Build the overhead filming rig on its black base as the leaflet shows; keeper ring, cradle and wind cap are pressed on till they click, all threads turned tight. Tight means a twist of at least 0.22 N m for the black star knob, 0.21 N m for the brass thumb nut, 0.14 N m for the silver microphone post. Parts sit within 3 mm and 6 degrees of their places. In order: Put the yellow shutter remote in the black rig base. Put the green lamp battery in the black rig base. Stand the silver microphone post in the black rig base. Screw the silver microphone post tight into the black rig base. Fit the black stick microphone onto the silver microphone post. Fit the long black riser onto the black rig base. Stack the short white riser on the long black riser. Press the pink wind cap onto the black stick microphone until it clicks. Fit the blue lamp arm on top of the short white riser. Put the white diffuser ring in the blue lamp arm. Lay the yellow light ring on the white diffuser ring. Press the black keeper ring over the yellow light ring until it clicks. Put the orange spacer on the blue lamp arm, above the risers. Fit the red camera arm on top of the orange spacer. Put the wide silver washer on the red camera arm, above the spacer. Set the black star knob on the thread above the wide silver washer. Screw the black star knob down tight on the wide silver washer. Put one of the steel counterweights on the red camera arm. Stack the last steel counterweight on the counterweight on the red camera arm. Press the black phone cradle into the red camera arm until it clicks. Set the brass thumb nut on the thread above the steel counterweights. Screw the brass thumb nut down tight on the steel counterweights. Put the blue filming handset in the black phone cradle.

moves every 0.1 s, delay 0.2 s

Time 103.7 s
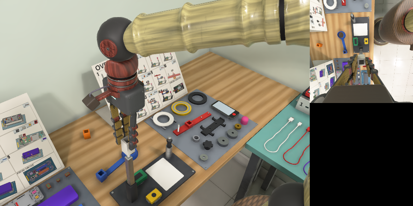C540 R483625364500600500568500426025e578532324

R500516501
R502518500
R502521499
R501529500
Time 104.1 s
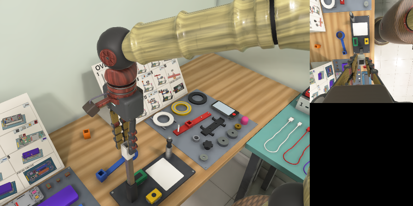C540 R482631364500600500566500425025e576533325

R501535500
R502539500
R502539500
R502537500
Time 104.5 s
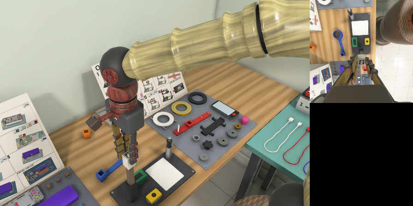C540 R482641364500600500567500425025e572534327

R501534501
R502525500
R502516500
R502506500
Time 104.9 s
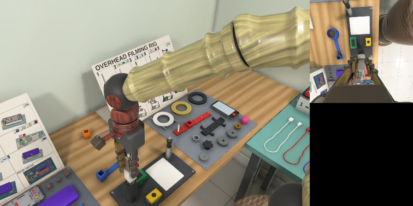C540 R482659364500600500567499425025e566536329

hold
hold
R502499500500500500512
hold
hold
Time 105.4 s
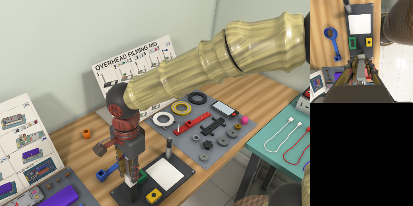C540 R482663364500600500567500425025e565537330

hold
R501499500
hold
hold
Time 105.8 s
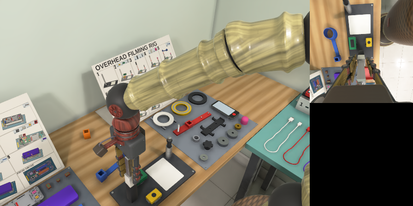C540 R483663364500600500567500425037e564537330

hold
R504488503500500501508
R509479507
R521473516
R534476524
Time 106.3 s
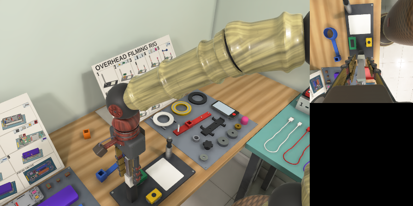C540 R483663364500600500567500425037e565537330

R542481532
R546487535
R548494536
R548497537
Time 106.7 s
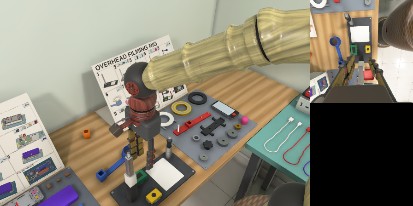C540 R492654371499600500567500425045e575535326

R548499537
R548500537501500498500
R549502537
R549504537
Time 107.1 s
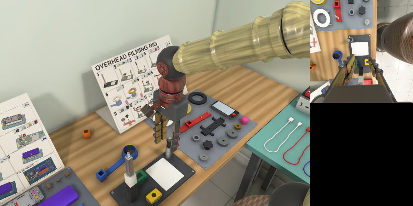C540 R512652387498600499567500425045e581535323

R549505537
R548505537
R548506537
R548507537
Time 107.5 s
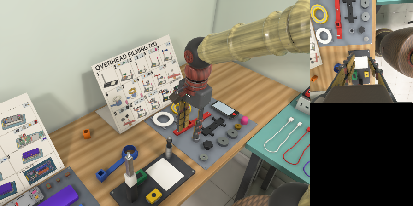C540 R529653400499600499567500425045e581535324

R548508536
R548509536
R548510536501499499500
R548510537
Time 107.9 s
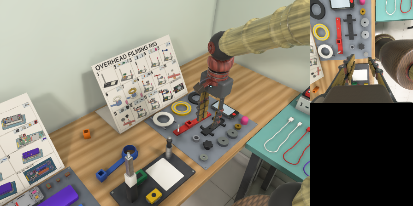C540 R550656417499600499567500425045e579535331

R547511537
R547512536
R547514535
R546515535
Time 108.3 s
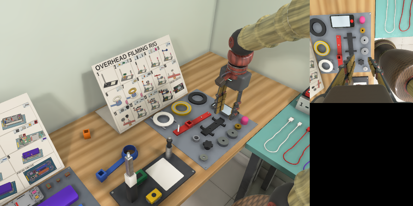C540 R566660429498600499567500426045e580537342

R545518534
R543521533
R537526528
R529529522
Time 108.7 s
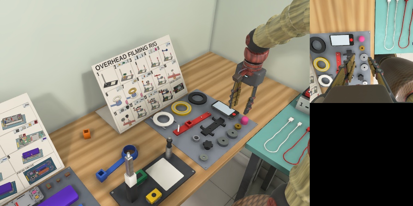C540 R587666445498600499567500426045e584541357

R517527511
R506520504
R500510499
hold
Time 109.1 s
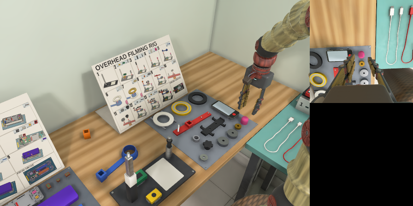C540 R599678455499600498567500426045e588547370

R500499499501500499500
hold
hold
R500499499
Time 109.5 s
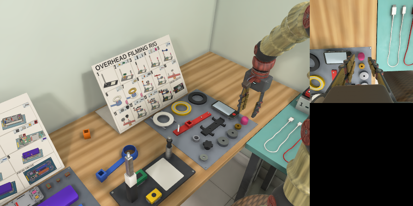C540 R599680455500600499567500426045e588548371

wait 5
R499499498
hold
hold
hold
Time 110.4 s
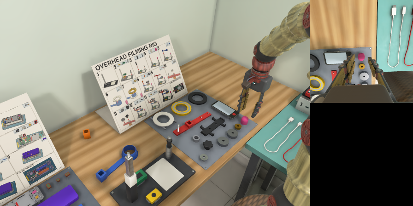C540 R599681455500600500567500426045e588548371

R498506497
R497515497
R498522497
R499523499
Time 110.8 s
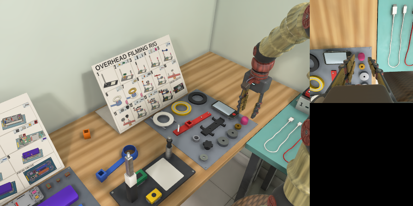C540 R598682454500600500567500426045e588548372

R500519499
R500513498
R500506498
hold
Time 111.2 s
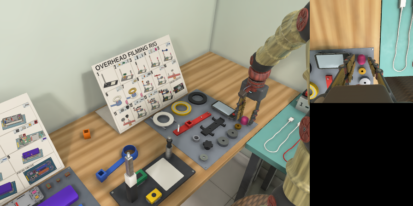C540 R598692454500600499567500426045e589552376

hold
hold
R500498499501500500475
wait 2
R500498499
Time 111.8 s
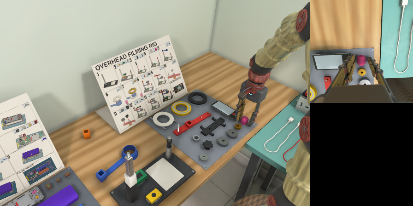C540 R598693454500600500567500426045e589552377

hold
hold
hold
hold
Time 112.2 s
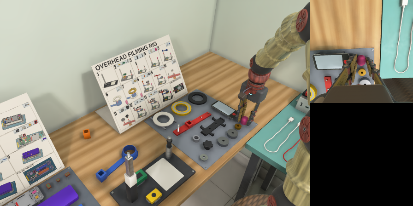C540 R598693454500600500567500426031e589552377

hold
hold
hold
hold
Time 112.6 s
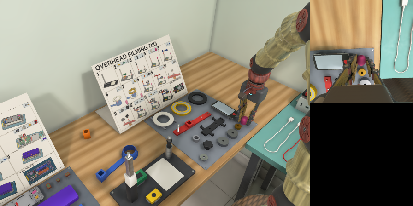C540 R598693454500600500567500426028e589552377

R499489498
R497480497
R489469493
R479466486
R468464481
R461467477
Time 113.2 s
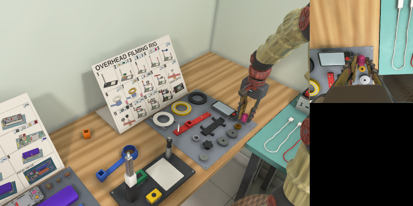C540 R596687453500600501567501426028e588549372

R457470475
R456473473
R455475473
R454477472
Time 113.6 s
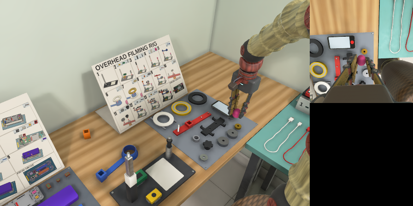C540 R582674445501600501567500426028e582542359

R453478472
R452479472
R452480472
R452482472
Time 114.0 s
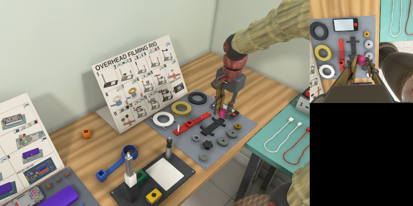C540 R564665435501600501567500426028e578538347

R452484472
R452485472
R452486471499499502500
R451489471
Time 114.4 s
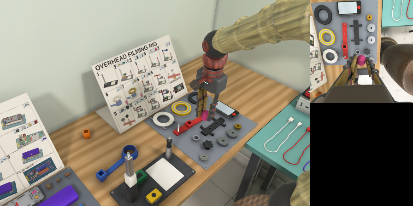C540 R547658425501600501567500426028e576536338

R452494472
R454499474
R464509479
R475517486499500501500
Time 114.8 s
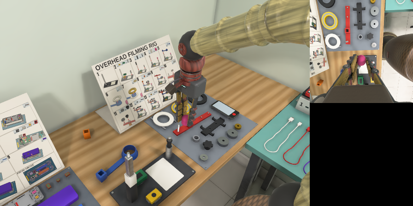C540 R525654413501600501568501426028e575535334

R488521493
R496518498
R501510500
hold
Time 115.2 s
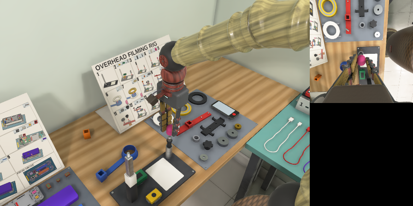C540 R513659406501600501568500426028e571536336

hold
hold
hold
hold
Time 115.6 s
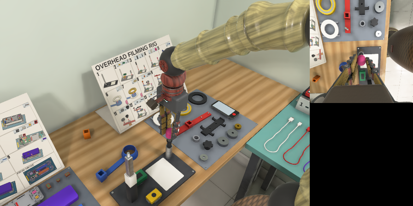C540 R513662406500600500568500426028e570537337

hold
R502499500
hold
R502499500
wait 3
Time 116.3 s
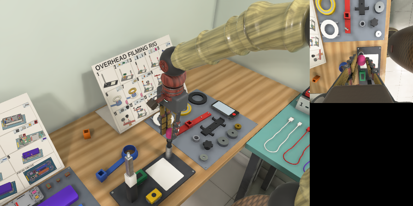C540 R514662407500600500568500426028e570537337

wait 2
R501504500
R501510501
R501514501
R501513500
R501509499
R501505500
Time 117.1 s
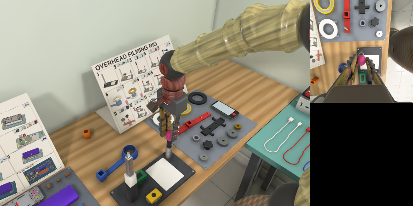C540 R514665407500600500568500426028e568538339

R502504499
R501506500
hold
hold
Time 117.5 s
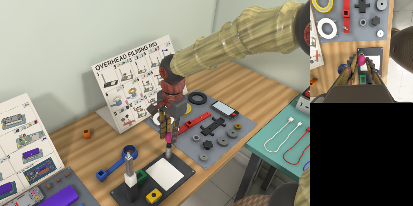C540 R513668407500600501568501426028e568538340

R502503499
R502500499
R502498499
R502497499
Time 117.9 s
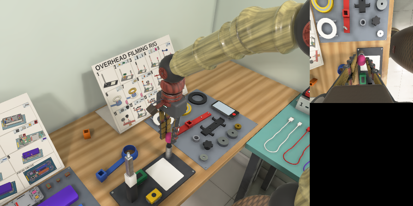C540 R513668407500600500568500426028e567538341

R502496499
hold
hold
R501499500
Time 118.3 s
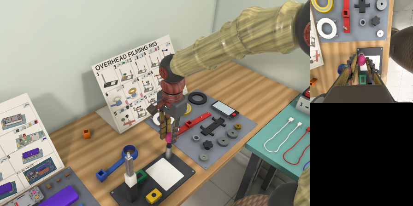C540 R513668407500600500568500426028e568538340

hold
R501499500500500500513
R501500500
hold
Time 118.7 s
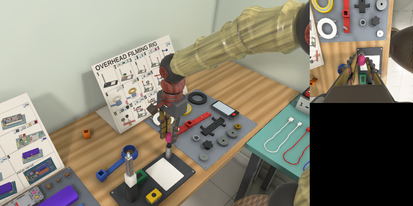C540 R514668407500600500568500426028e568538340

R501500500
hold
hold
hold
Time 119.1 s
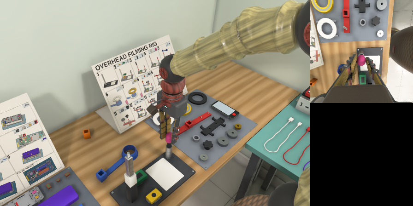C540 R513668407500600500568500426033e568538340

hold
hold
R501489499
R500479499
R495473497
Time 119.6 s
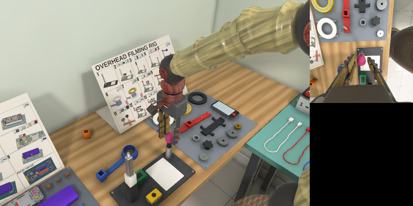C540 R513668407500600500568500426041e568538340

R487476494
R471484489500499500500
R458493485500498500500
R450502481499497500500
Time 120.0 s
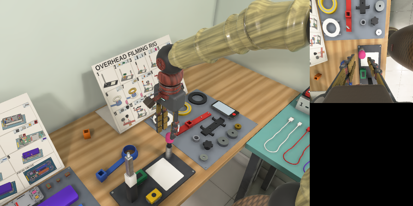C540 R510659405500600501568501426041e570537337

R449507480499496500500
R449510480499496501500
R449513480500496501500
R449515480500497501500
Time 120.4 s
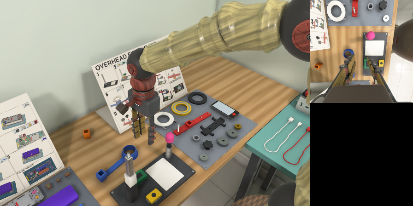C540 R490660398501600501571500430041e562538340

R450517480499497501500
R451520481499497501500
R454523483499497502500
R462527485500497502500
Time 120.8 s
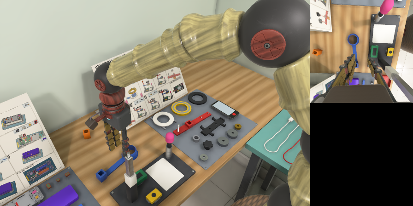C540 R471666391501600501574499432041e548542344

R471529489
R485526494
R495520498
R501510500
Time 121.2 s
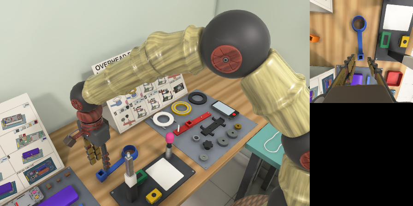C540 R454678385501600500576500435041e534549346

hold
hold
hold
hold
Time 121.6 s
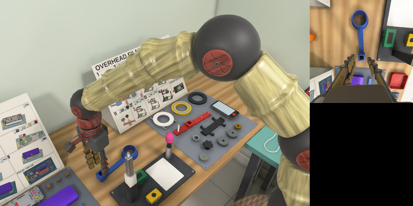C540 R453682385500600500576500435041e531551347

R502505500
R503512500
R503518499
R501518500
R501515500
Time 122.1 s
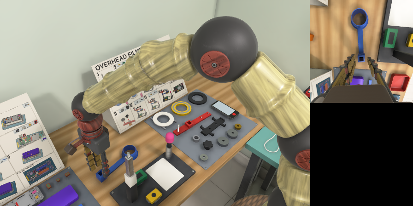C540 R454686385500600500576500435041e530552348

R501511500500499500500
hold
R501501499500500500500
R501498500
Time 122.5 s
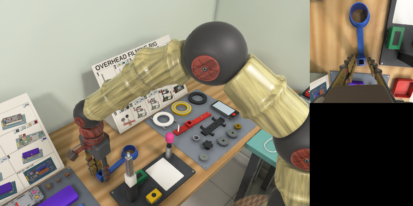C540 R454692384500600500577500436041e528555349

hold
hold
R501498500500500500477
hold
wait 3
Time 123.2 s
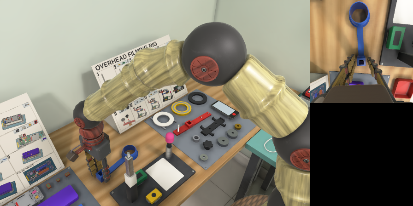C540 R454692385500600500576500435041e527555349

hold
hold
hold
hold
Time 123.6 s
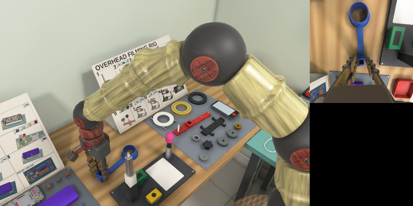C540 R454692384500600500576500435028e527555349

hold
hold
hold
R502489500
